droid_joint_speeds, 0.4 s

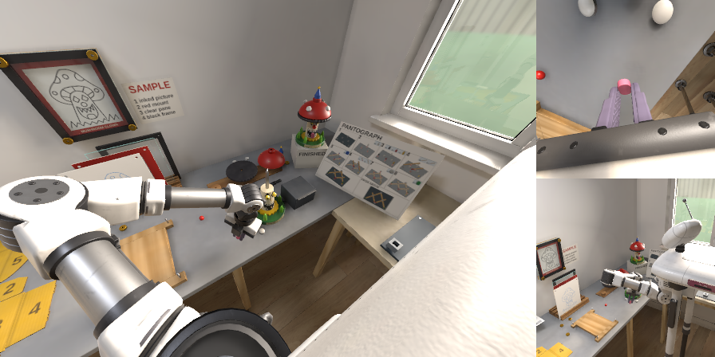R joints -32 108 109 132 98 76 -44, 585 -129 823, 17 19 -97, -80 -54 -25, 17. Torso joints 618. Base. Head -31 43. Camera 241 -43 1416, 63 -38 -68, -52 -85 0

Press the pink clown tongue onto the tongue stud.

[0.17, -0.09, 0.03, 0.29, 0.58, 0.07, -1.07, 1.00, 0.000, 0.000, 0.000, 0.000, 0.00, 0.00]
